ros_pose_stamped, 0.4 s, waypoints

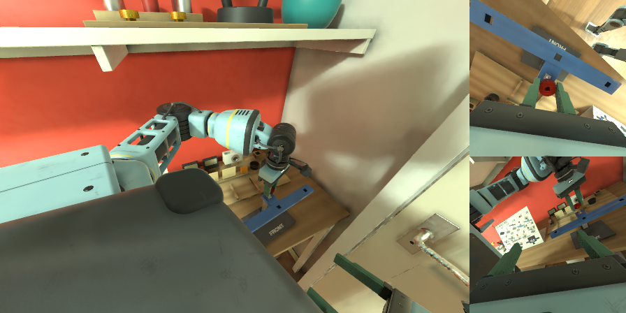R 299 23 269, 0 98 -22, 94 -8 -33, 110. L 434 265 182, 0 1 -100, -99 -13 0, 31. Base. Head 51 39. Camera 113 67 616, 49 61 -63, 78 -63 0
right_pose: {position: {x: 0.2986, y: 0.0232, z: 0.2685}, orientation: {x: -0.640, y: -0.449, z: -0.359, w: 0.511}}
right_gripper: {position: 0.1100}
left_pose: {position: {x: 0.4344, y: 0.2653, z: 0.1820}, orientation: {x: -0.752, y: 0.660, z: 0.005, w: 0.005}}
left_gripper: {position: 0.0307}
base: {forward: 0.0000, left: 0.0000, turn_left: 0.000}
head: {pan: 0.889, tilt: 0.676}

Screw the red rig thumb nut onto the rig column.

right_pose: {position: {x: 0.2987, y: 0.0231, z: 0.2685}, orientation: {x: -0.640, y: -0.449, z: -0.359, w: 0.511}}
left_pose: {position: {x: 0.4360, y: 0.2619, z: 0.1763}, orientation: {x: -0.752, y: 0.660, z: 0.006, w: 0.005}}
left_gripper: {position: 0.0002}
